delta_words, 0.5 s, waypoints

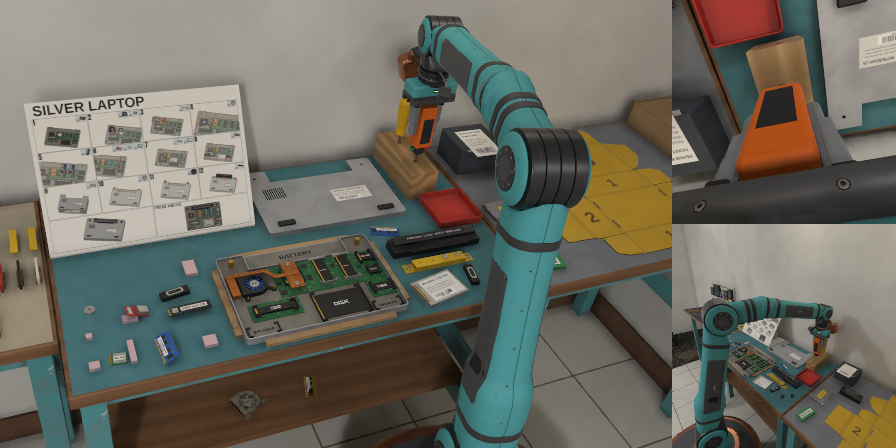R 289 831 1446, 0 100 0, -92 0 -40, 42. Camera 994, 7 62 79, 99 -11 0

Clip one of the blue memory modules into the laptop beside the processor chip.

R up 12 tipaway 0 open 18
